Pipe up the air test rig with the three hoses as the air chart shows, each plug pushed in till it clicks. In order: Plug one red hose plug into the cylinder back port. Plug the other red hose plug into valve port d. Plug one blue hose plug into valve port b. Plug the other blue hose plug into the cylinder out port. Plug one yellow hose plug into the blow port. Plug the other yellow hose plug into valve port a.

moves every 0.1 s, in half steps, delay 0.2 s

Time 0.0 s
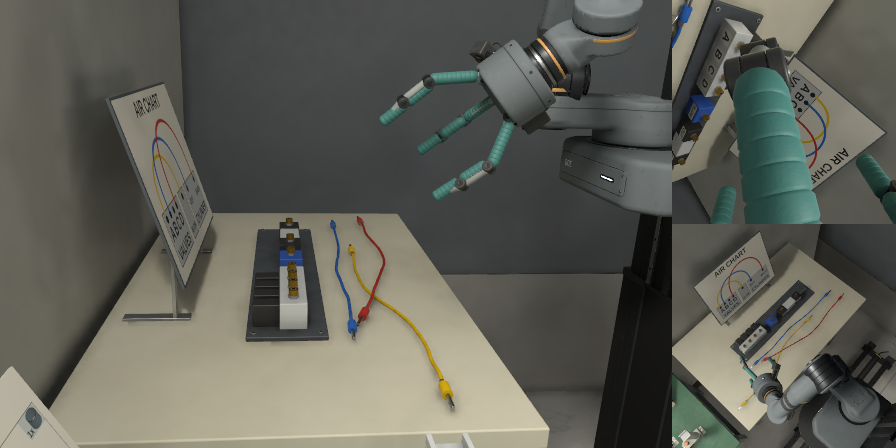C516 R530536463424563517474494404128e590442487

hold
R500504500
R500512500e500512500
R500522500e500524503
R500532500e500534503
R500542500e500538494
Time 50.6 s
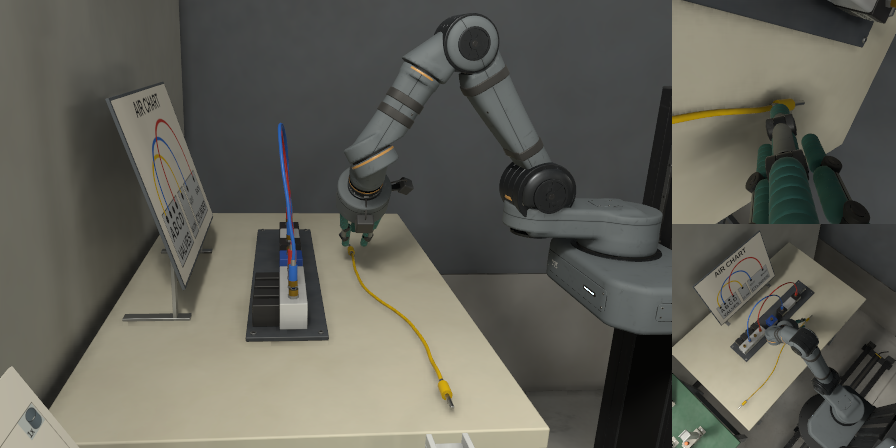C516 R514595556495571570411464530030e554496509

R497532549501500499500
R495534545
R496528534
R498522524
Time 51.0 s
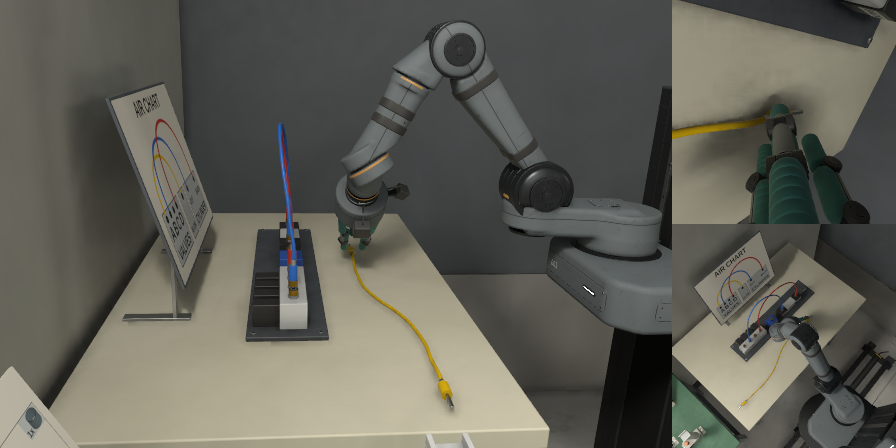C516 R513600564496570571411465530030e550498513

R501514516
R500506508
hold
R500506506
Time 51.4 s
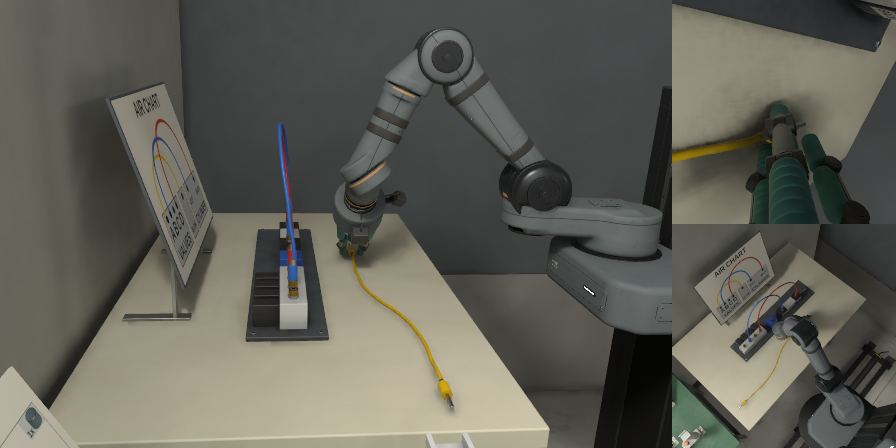C516 R513604569495570571411464529029e547501517

hold
R500506506500502500490
R500506506500502500490
R500506506500500500490
R501502504501500499476
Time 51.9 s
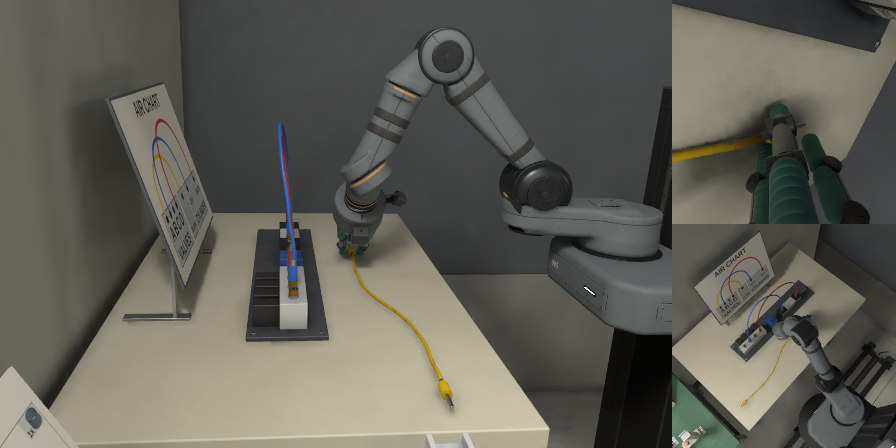C516 R513604569495571571412464530027e547501517

R501500501
R500500500500500500500
hold
R500500500
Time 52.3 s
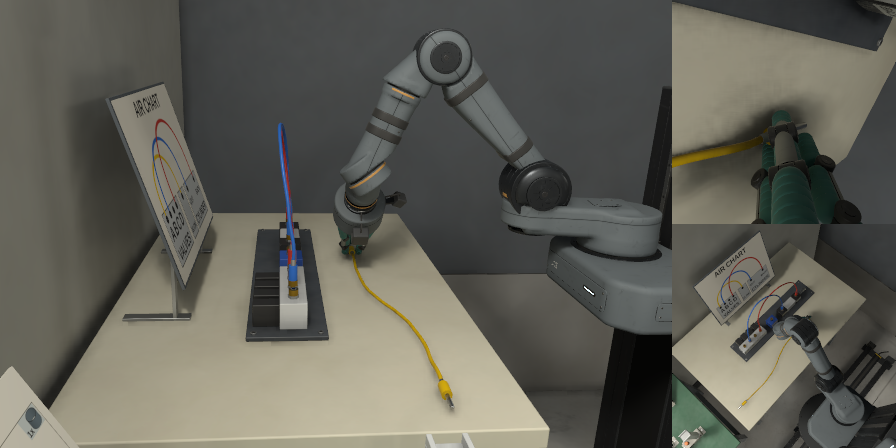C516 R513605569496570571411465530018e546502518

hold
hold
R497478497491504503500
R495454494483510508500
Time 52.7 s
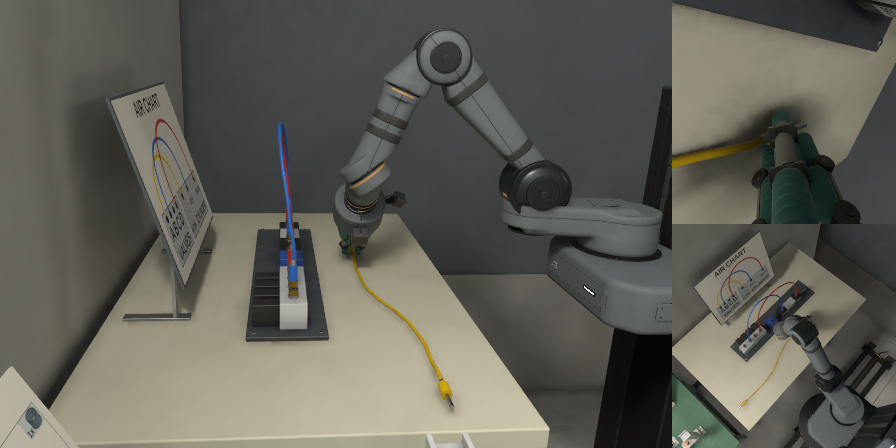C516 R513605569496570571411465530017e546502518

R492440488473514512500
R486438483467516514500
R480442475464518514500
R479448468463518516500
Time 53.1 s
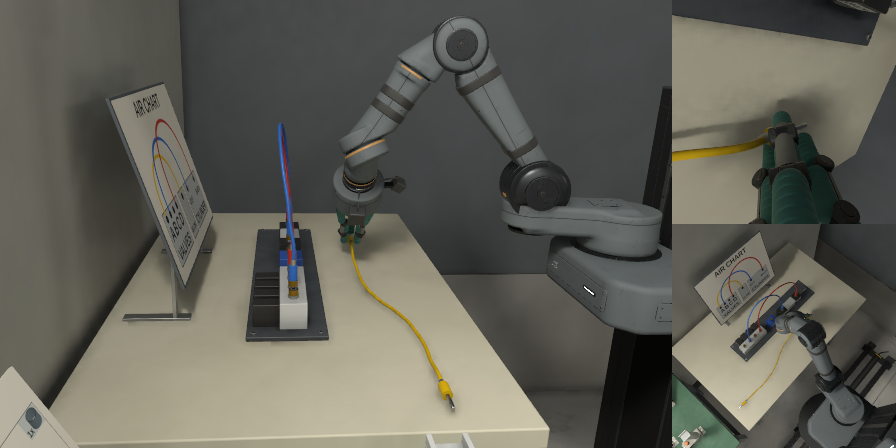C516 R511594567496580560417464542016e559493522

R477454464463518516500
R476460462463518516500
R476466462463518516500
R476470459463516516500
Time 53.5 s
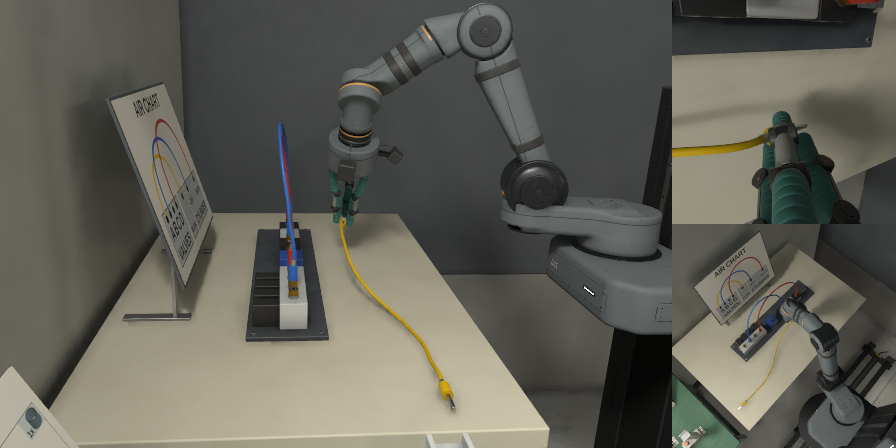C516 R507583560492593536428470562016e567490526

R476472459463518516500
R476474459463518516500
R475478461463518516500
R475482461461518517500
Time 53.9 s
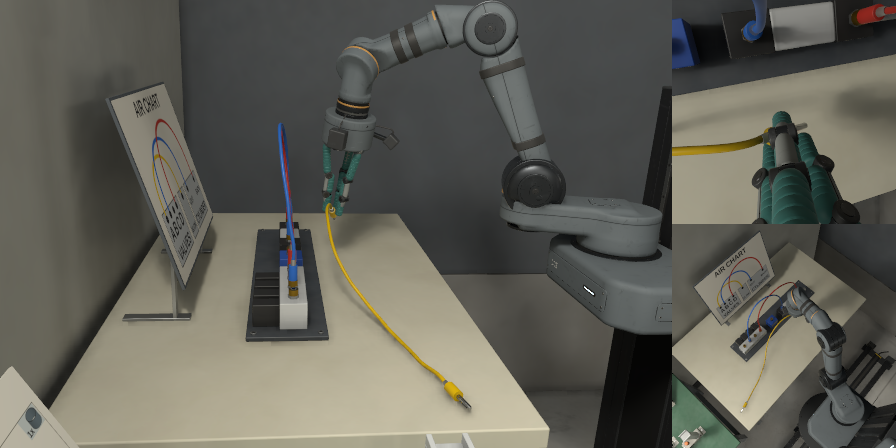C516 R501576552484598511440481578016e570489531

R477488461461518517500
R477490461463518516500
R474490464463518516500
R474494464463518516500
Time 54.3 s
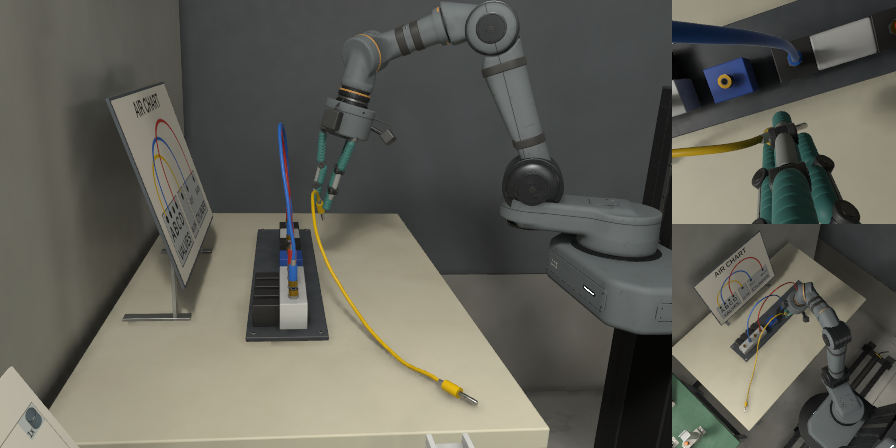C516 R496573543472595487453498588016e572489535

R474498466461518517500
R473502468463518516500
R471508472464516514500
R472518479468516513500
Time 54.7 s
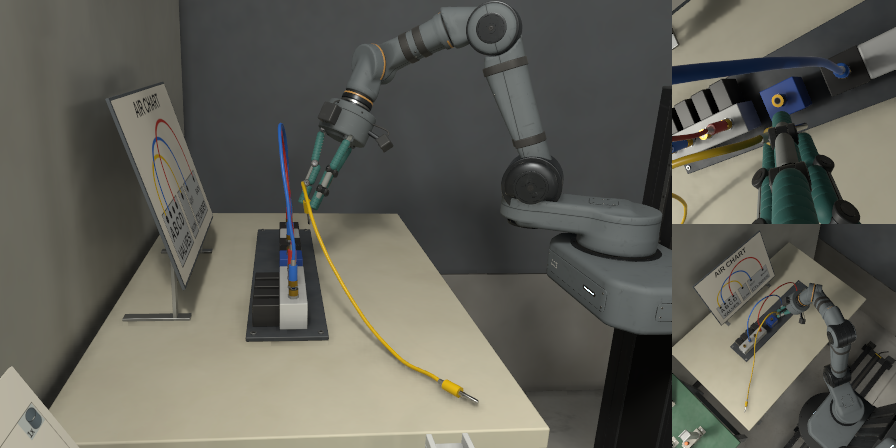C516 R491571536459586469463516592016e573489539

R481528488476512509500
R489532494484508506500
R494522497493506504500
hold
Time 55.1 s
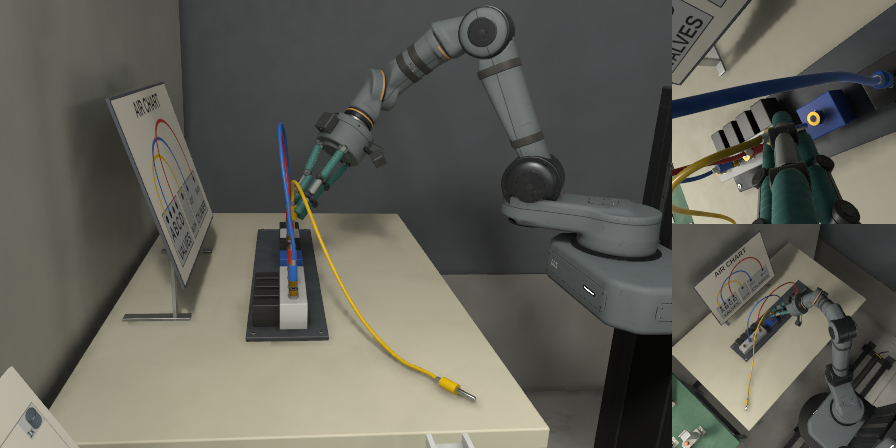C516 R485576531447572455471535589016e569492544

R501500499499500499500
hold
hold
hold
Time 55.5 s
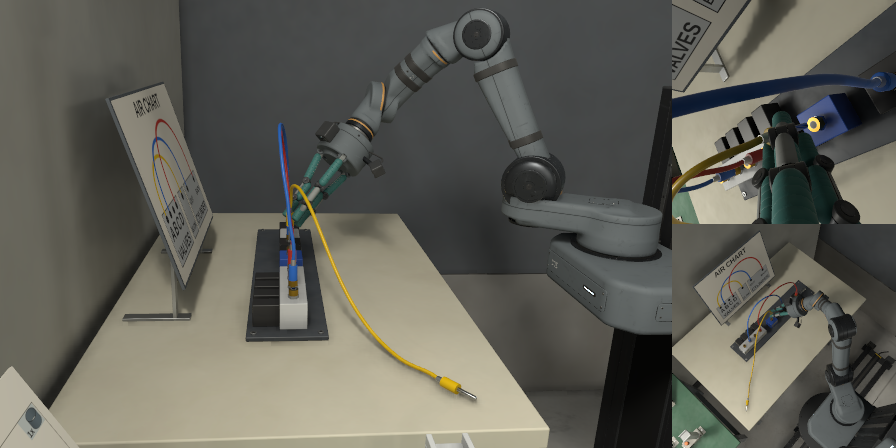C516 R484577531446570454472536589016e569492545

hold
hold
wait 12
R503510500497500503500
R504518499496500504500
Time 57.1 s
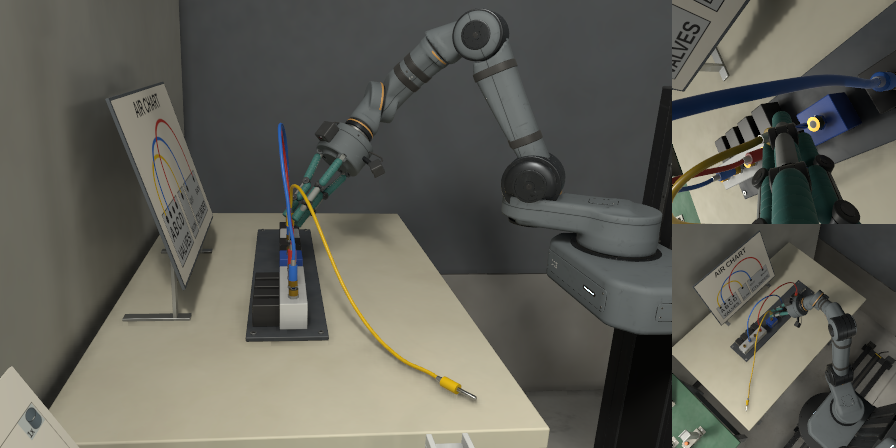C516 R484578531446570454472537589016e569492545

R504516502
R501510501499500501500
R500510500
R500514500
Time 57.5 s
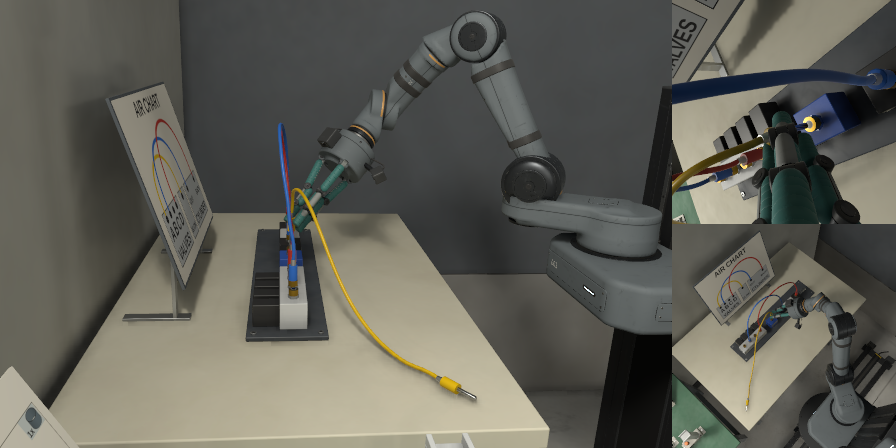C516 R485581531444568453471538588016e568493546

R500516500
R500518500
R500518500
R500524500
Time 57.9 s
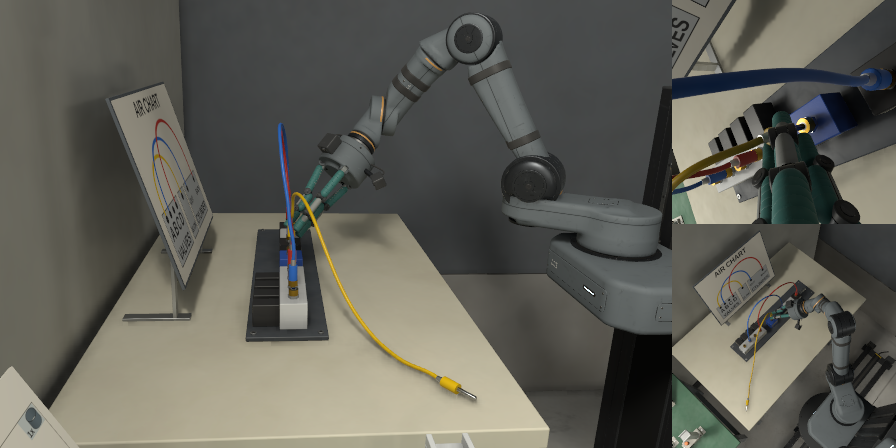C516 R485584531444568452471538588016e566494547

R500528500
R500526500
R501532501
R500538500
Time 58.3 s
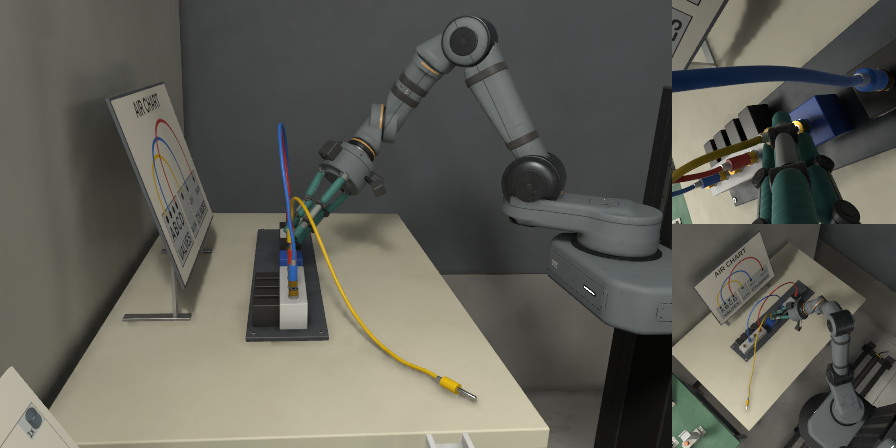C516 R485586531443567452471538588017e564495548

R500530500
hold
hold
hold
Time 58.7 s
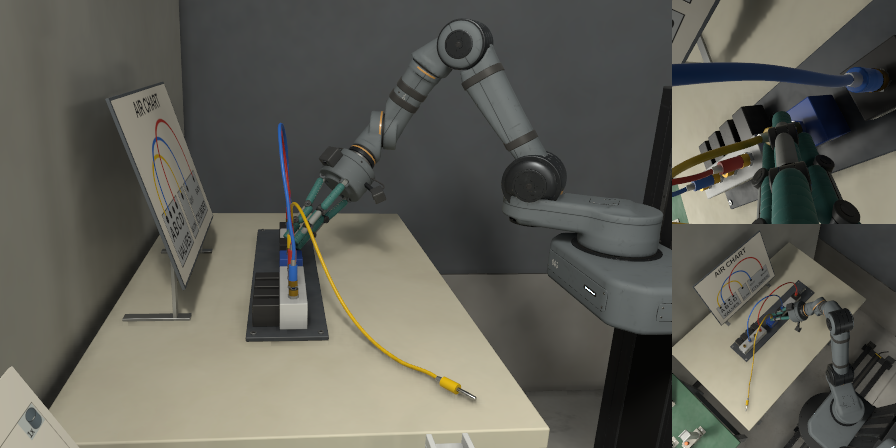C516 R485589531443566451471539587017e562496549

hold
R501518501
R501508501
R501500501
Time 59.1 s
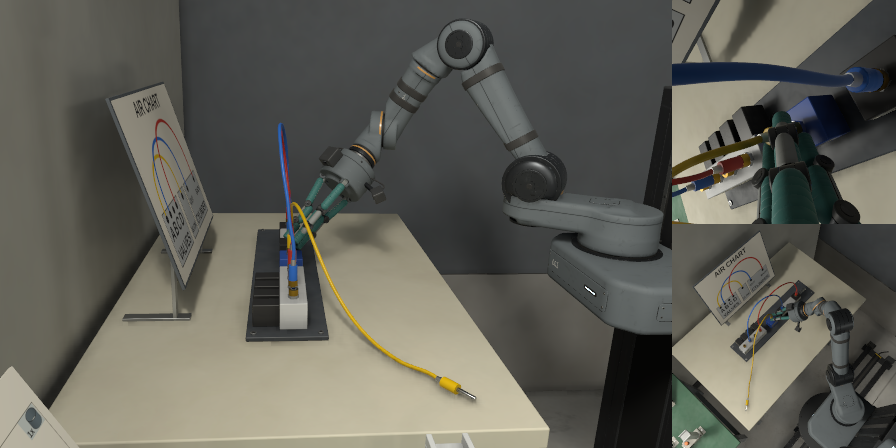C516 R485589531443566451471539587017e562496549

R501498501
hold
R501498501
hold
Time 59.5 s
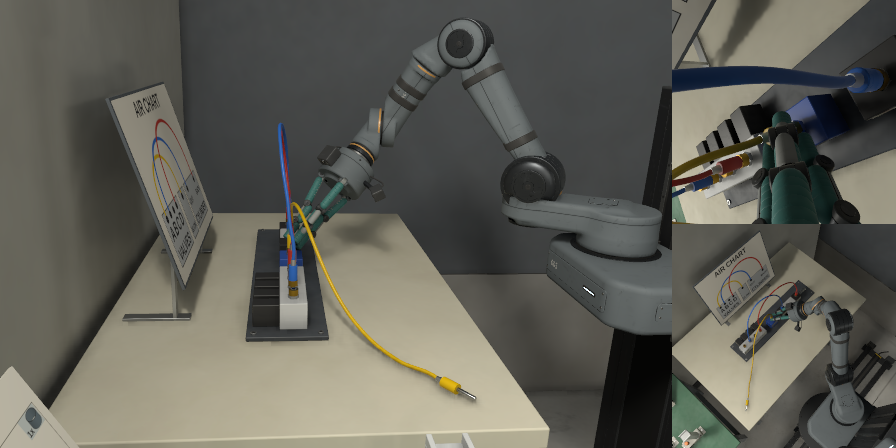C516 R485589531444568452471538588016e563496548

R501498501500502500513
hold
hold
hold
R504498499
